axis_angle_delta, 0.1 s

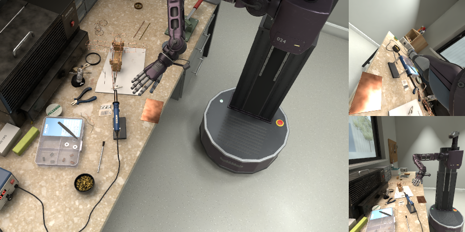R 460 -441 924, 32 -19 -93, 89 -27 37, 24, tips 46 87 63, 22 118 85, 3 129 86, -15 121 82, -34 102 73. Camera 1225 -118 2116, -50 -13 -86, -38 92 8

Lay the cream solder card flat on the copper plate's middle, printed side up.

position: -3.0 -0.9 -4.0; rotation: 0.47 0.35 -0.81 16.9; index: 0.0 0.2 -0.3; middle: 0.0 0.0 0.0; ring: 0.0 0.0 0.1; little: -0.1 0.2 -0.3
